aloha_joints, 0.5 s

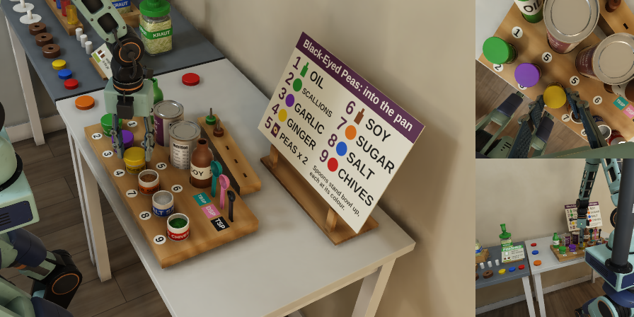R joints -22 17 -17 136 10 28 -59, 354 33 89, 0 0 -100, 82 -58 0, 52. Torso joints 352. Base. Camera 21 -940 951, 41 64 -65, 86 -50 5
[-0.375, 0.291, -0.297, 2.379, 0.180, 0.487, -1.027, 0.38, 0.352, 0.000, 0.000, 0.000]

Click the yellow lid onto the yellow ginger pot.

[-0.366, 0.311, -0.286, 2.381, 0.193, 0.467, -1.038, 0.29, 0.352, 0.000, 0.000, 0.000]
